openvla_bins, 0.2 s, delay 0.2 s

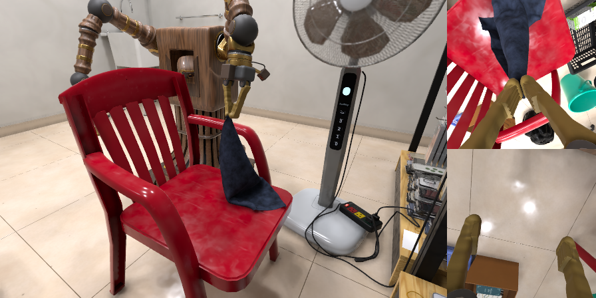R -577 -84 1066, 0 91 42, 83 23 -50, 100. L 24 -97 657, -13 97 22, 64 25 -72, 1. Camera 826, 0 -91 -42

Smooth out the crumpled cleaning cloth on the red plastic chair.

128 128 128 128 128 128 255 106 150 131 128 123 131 0
